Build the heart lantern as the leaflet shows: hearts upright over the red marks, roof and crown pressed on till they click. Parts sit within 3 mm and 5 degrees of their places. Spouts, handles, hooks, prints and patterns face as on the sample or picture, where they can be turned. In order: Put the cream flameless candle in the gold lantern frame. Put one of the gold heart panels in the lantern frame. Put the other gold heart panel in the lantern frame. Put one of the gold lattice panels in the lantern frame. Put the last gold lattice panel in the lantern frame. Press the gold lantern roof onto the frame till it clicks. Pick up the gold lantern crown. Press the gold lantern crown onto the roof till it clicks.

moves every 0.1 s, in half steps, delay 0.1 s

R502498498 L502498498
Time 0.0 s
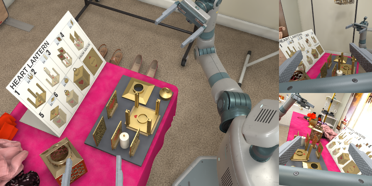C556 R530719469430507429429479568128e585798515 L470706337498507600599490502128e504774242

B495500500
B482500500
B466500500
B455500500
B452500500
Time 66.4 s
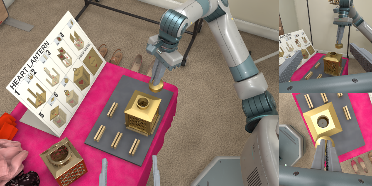C556 R514733419483598487435499576005e570703489 L494706337498507600599490502128e529774242

R466498453502454498500
R466498453502456498500
R468500455502456498500
R472502459502460500500
R479510470502470500500e467502471
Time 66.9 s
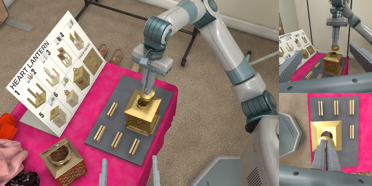C556 R507733410490598484415500553005e561703482 L494706336498507600599490502128e529774242

R486518481502480500500e479506484
R495516489
hold
hold
hold
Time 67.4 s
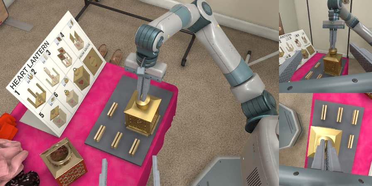C556 R504736406493598483408500539005e557703478 L494706336498507600599490502128e529774242

R502500500
R502504500
R502508500
R502510502
R502512502
R504510502
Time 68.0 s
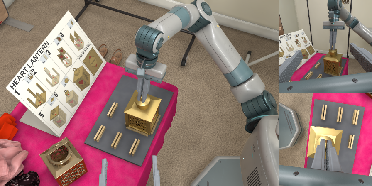C556 R504738406493598484408500540005e557704479 L494706336498507600599490502128e529774242

R506506505
R505502507498498502500
R504502504
R504504504494500503500
R504506502489500505500
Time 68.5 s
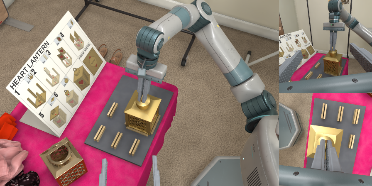C556 R504740407492598482408500539005e558706482 L494706336498507600599490502128e529774242

R504508502485500507500
R502508502485500507500
R502510502487500505500
R502506500
hold
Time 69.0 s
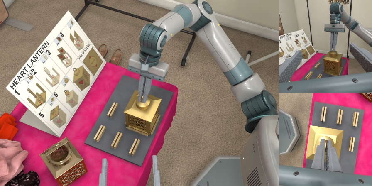C556 R504742407488596473408500539005e560711488 L494706337498507600599490502128e529774242

hold
hold
R502498500
R502504500
R502508500
R502512500
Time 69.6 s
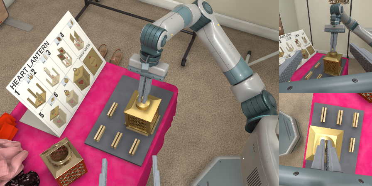C556 R504742407488595472408500539005e560711488 L494706337498507600599490502128e529774242

R502516500
R502520500
R500526500
R500530500
R500536500
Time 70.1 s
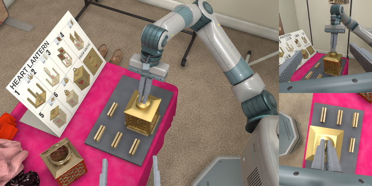C556 R504743407487595472408499539005e560712488 L495706336498507600599490502128e529774242

R500540500
R500544500
R500500500500500498500
hold
hold
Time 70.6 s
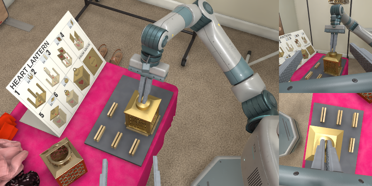C556 R504743407488595472408499539005e560712488 L494706336498507600599490502128e529774242

hold
hold
hold
R502500500500500500510
hold
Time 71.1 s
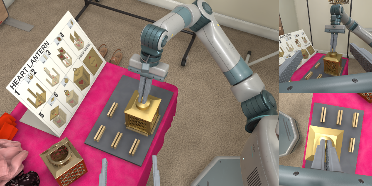C556 R504743407487595472408499539005e560712488 L494706337498507600599490502128e529774242

R502500498500500498500
hold
R502494498500500500531
R502470500
R502442500
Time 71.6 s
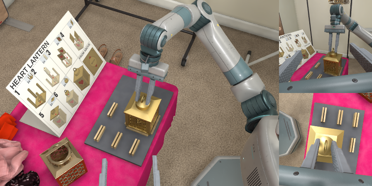C556 R504743407488595472408500539044e560712488 L494706337498507600599490502128e529774242

R502416500
R506406503500500500540e501454468
R514414523500500500540e514462483
R526430545500500500524
R538454568
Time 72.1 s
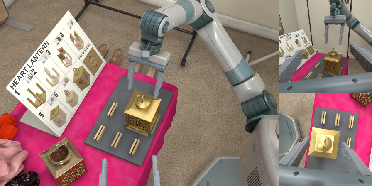C556 R505726409488595472408500539099e562704484 L494706336498507600599490502128e529774242

R541472576
R538486568
R529492551502500500500
R517496528
hold
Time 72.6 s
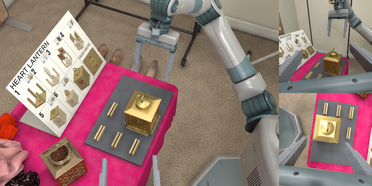C556 R512720423488595472408500539100e569707491 L495706337498507600599490502128e529774242

hold
hold
hold
hold
hold
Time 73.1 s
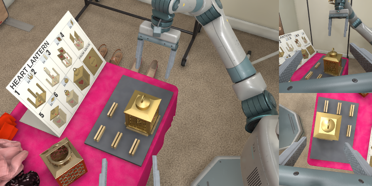C556 R513721424488595472408500539100e569707491 L494706337498507600599490502128e529774242

hold
hold
hold
hold
hold
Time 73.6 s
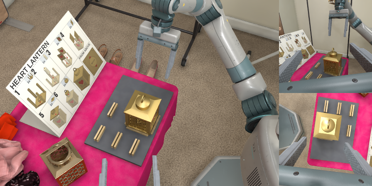C556 R513721424488595472408500539100e569707491 L494706337498507600599490502128e529774242

done
